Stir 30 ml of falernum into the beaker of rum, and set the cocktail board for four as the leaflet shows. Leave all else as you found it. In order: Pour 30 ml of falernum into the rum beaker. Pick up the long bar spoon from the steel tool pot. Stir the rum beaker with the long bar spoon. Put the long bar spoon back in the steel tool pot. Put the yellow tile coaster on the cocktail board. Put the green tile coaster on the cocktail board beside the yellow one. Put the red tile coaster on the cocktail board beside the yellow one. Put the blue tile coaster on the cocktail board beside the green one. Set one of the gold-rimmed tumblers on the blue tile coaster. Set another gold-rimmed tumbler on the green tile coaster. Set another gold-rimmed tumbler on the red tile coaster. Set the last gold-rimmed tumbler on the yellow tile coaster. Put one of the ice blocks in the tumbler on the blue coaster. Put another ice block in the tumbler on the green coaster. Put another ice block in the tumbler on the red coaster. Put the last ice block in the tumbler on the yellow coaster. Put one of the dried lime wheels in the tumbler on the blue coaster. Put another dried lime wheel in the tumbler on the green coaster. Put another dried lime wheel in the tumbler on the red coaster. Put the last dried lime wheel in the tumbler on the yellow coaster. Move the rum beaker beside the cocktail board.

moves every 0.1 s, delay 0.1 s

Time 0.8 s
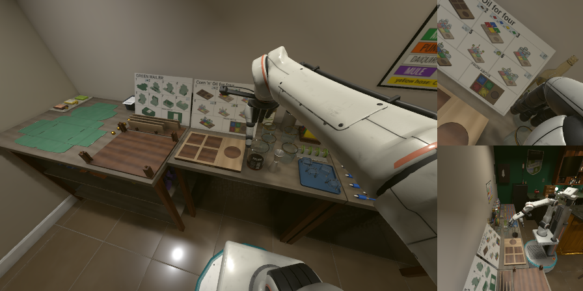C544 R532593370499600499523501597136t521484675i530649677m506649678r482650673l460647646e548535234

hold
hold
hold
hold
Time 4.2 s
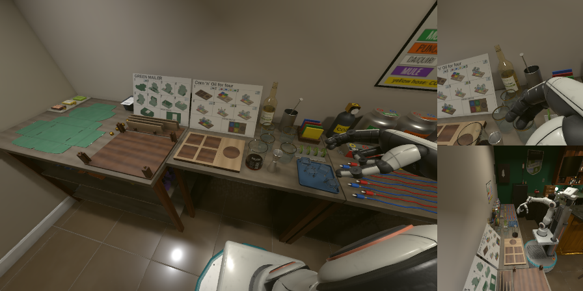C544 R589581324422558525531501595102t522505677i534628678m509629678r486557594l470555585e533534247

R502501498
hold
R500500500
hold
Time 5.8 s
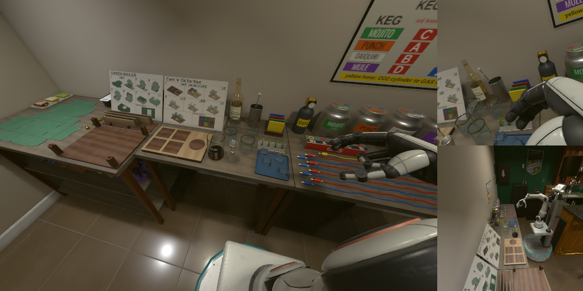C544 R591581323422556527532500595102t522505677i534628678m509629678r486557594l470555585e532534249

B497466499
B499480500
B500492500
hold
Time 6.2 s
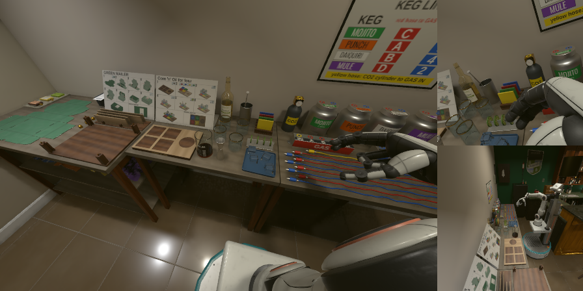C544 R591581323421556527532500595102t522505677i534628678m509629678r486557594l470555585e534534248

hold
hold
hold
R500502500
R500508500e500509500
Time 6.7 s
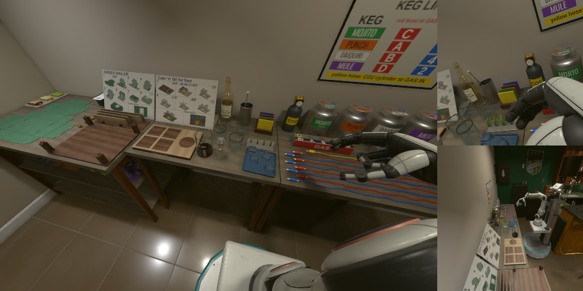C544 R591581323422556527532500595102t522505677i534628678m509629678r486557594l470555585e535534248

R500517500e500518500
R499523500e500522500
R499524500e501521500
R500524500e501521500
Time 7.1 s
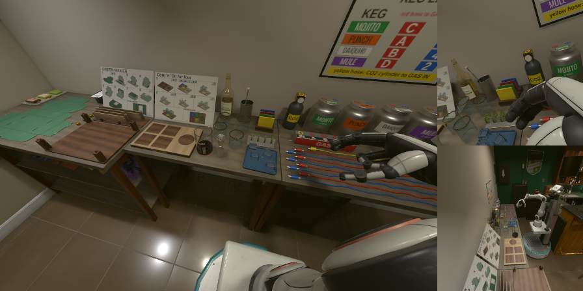C544 R591582323422556527532500595102t522505677i534628678m509629678r486557594l470555585e535534248

R500520500e500521500
R500512500e499519500
hold
hold
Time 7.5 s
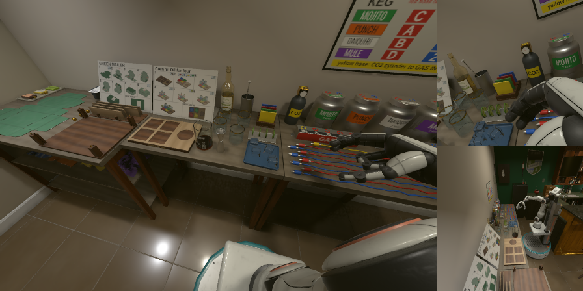C544 R591582323422556527532500595102t522505677i534628678m509629678r486557594l470555585e535534248

hold
hold
hold
R495500509495498502500t500501500
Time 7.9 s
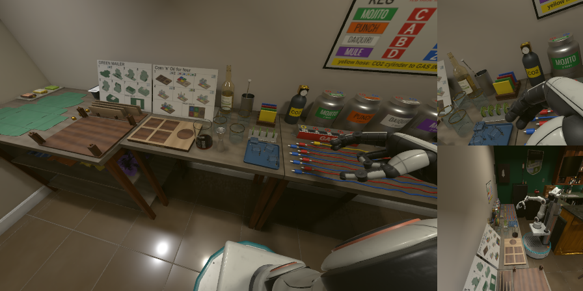C544 R591581323422556527532500595102t522505677i534628678m509629678r486557594l470555585e535534248

R489501519489496504500t500510501i500495501m500495500r500500498l500500498
R483502529484495504500t500503500i500498500m500498500r500500499l500500499
R480503534481496503500t500508500i500496500m500496500
R478502537480498501500t501519499i499490500m500490499r500501497l500501497
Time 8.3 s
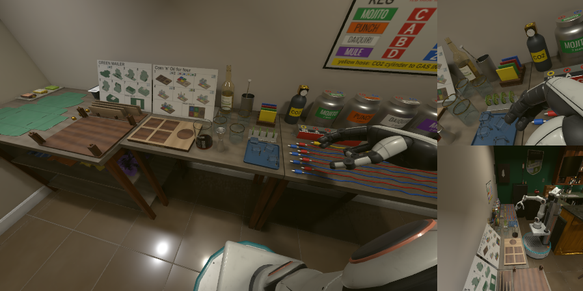C544 R585582331417555511525519595093t522510677i534625678m508626678r486557593l470555584e538534247

R477501537481500499500t500498500i500500499m500499500r500500501l500500501
R476501537483501497500i500503500
R476501536484503496500
R476501536486505494500
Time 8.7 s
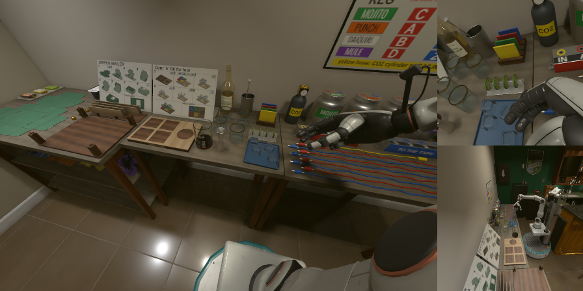C544 R575583346418557493524546586091t522511677i533624678m508624678r486557594l469555585e545533249

R476501536488506493500
R476500536489507492500
R475500536491508491500
R474500536493509490500
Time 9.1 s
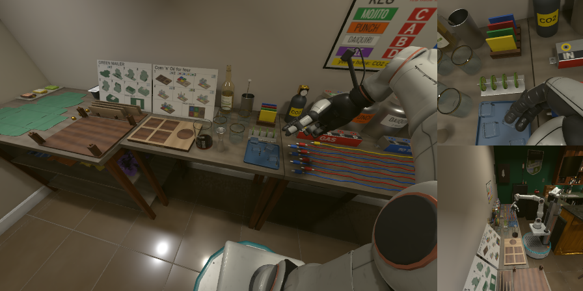C544 R564584361424564487537558573095t521509677i533625678m508624678r486557594l469555585e549533254

R474501536495510490500
R474501536497511489500
R474500535499512490500
R474499535501512490500
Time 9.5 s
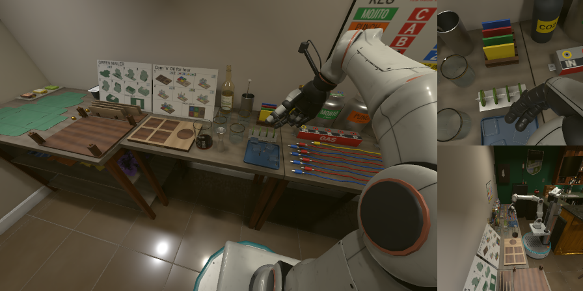C544 R554585377434574491555557561095t522509677i533625678m508624678r486557594l469555585e550534260

R474500535502512490500
R474500535504513491500
R473501536506513491500
R474501535507512492500
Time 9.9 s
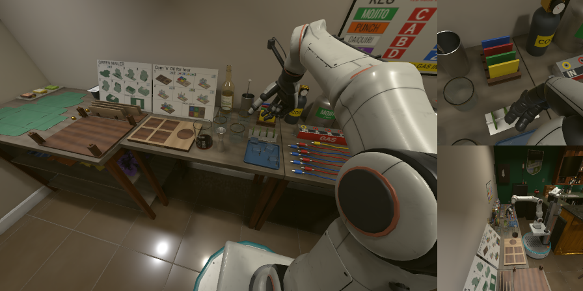C544 R543586393445583505573546551095t522509677i533625678m508624678r486557594l469555585e548535266

R473501535508512493500
R474501534510512494500
R474501534511511494500
R473501535513511494500
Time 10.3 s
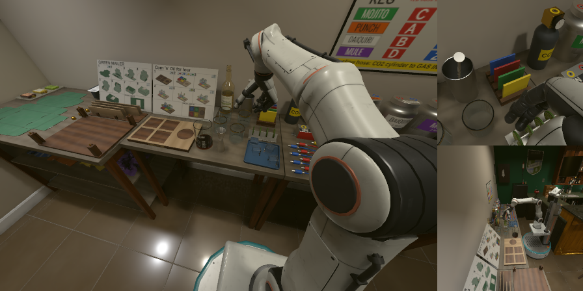C544 R533587407455587521584533542095t522509677i533625678m508624678r486557594l469555585e545536274

R473502535514510495500
R474501535515509496500
R475501536516508497500
R476501538517507497500
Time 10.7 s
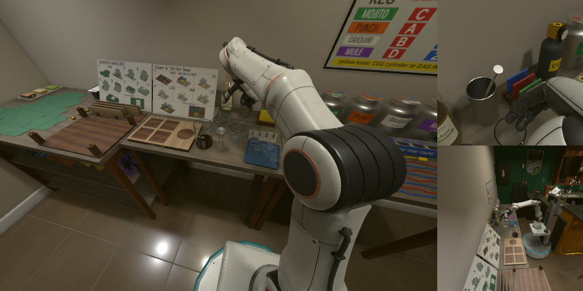C544 R520588426468583546593517533095t522509677i533625678m509624678r486557594l469555585e539539281

R478500539518505497500
R483498540519503497500
R489496538519501498500
R495496529514500498500
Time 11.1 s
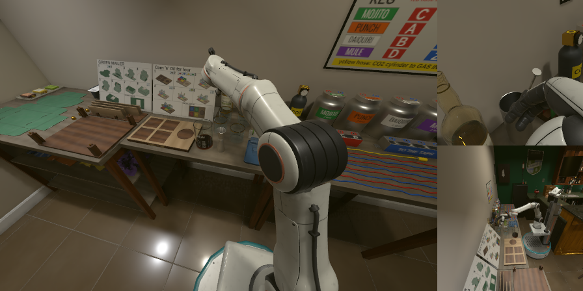C544 R512587443475572565595506529095t522509677i533625678m508624678r486557594l469555585e533544291

R499496519510500499500
R501496509
hold
hold
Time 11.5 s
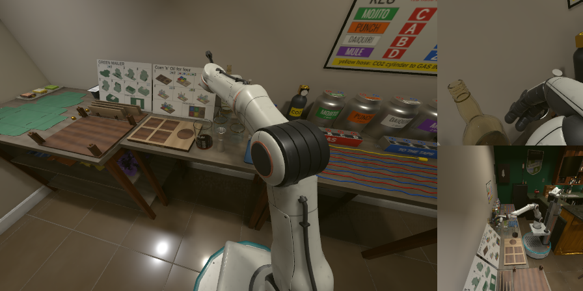C544 R510585453476562575595500530095t522509677i533625678m508624678r486557594l469555585e531547295

hold
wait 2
R502498499
R503498498
hold
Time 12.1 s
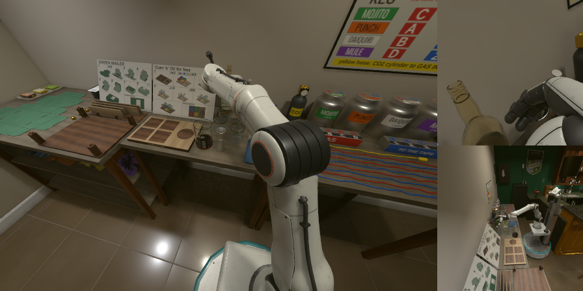C544 R510585453476562575595500530095t522509677i533625678m508624678r486557594l469555585e531547295

hold
hold
R504501507t500501500m500499500
R507504517500501500500t500507500i500498500m500497500r500500498l501500499
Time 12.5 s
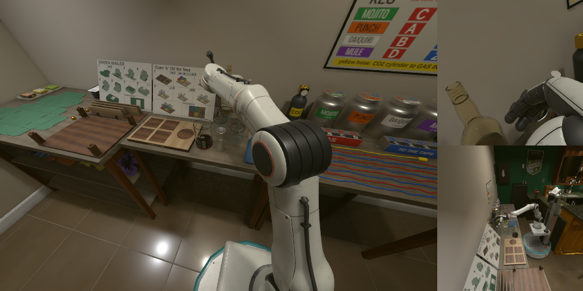C544 R511585453476562575595500530095t522509677i533625678m508624678r486557594l469555585e531547295

R509509525500502500500t500501500i500499500m500499500r499500500l501500500
R509511528502501500500t500506500i500497500m500497500r500500499l500500499
R507514524503498500500t500497500i500499500m500501500r500500501l500500501
R503515518505495501500
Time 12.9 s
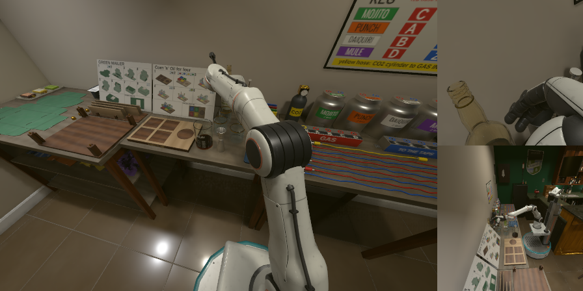C544 R514589463478562575596500528090t522512677i533624678m508622678r486557593l470555584e530553304

R499513512506494502500
R499511508505495502500
R500506503503497501500
hold
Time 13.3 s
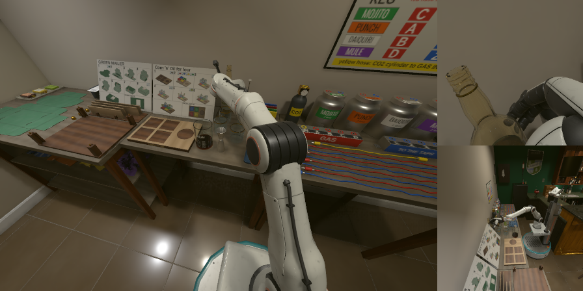C544 R514595470471557577593500535092t522510677i533623678m508623678r486557594l470555585e531555307

R500499498
hold
hold
hold
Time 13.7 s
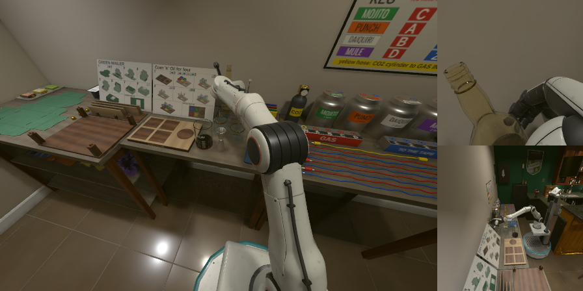C544 R513596470470556577593500536092t522510677i533623678m508623678r486557594l470555585e531555307

R500498499
hold
R500498499
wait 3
Rt500504500i500496500m500495500
hold
Ri500496500m500495500
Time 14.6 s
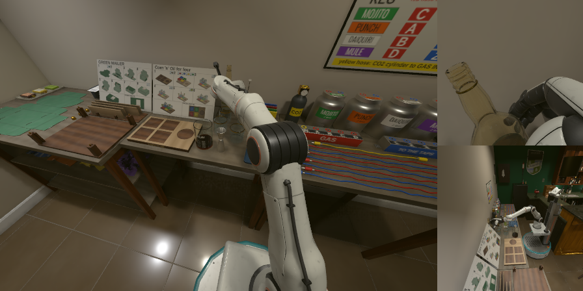C544 R513596470470556577593500536091t522510677i533622678m508623678r486557594l470555585e531555307

Rt500504500i500496500m501495500
Ri500496500m501495500
Rt500504500i500495500m500499500
Rt500504500i500495500m500501500
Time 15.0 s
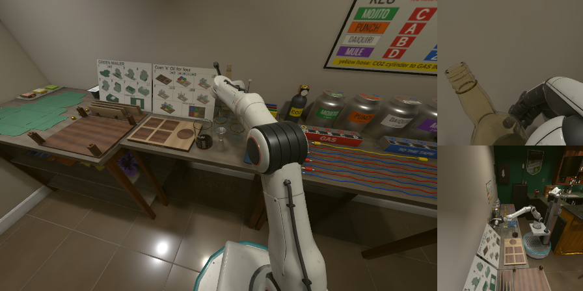C544 R513596470470556577593500536079t522516677i533616678m509616678r486557594l470555585e531555307

Ri500495500
Rt500504500i501500500
Rt500499500
Rt500513499i500493499m500493499r500501498l501500498
Rt501527496i498484498m499486497r500500496l501500496
Rt502539492i498479497m499480496r500500496
Rr500500496l501501496
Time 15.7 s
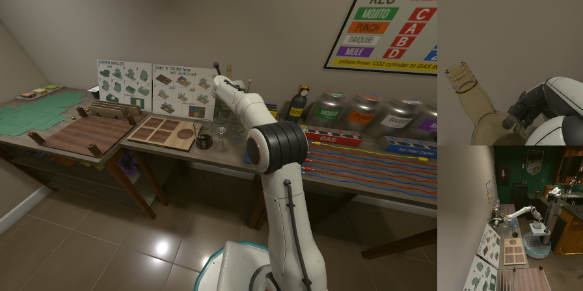C544 R513596470470556577593500536072t521521677i534613678m509616678r486557591l470555582e531555307

R501494497500501500500t503539491i498478496m500479495r500500496l501501496
R501487494500504500500r500500496
R501477491500507500500i498478497m500480496r500501496l500501497
R500467489500510500500t506539491i499479497r500501496l500501497
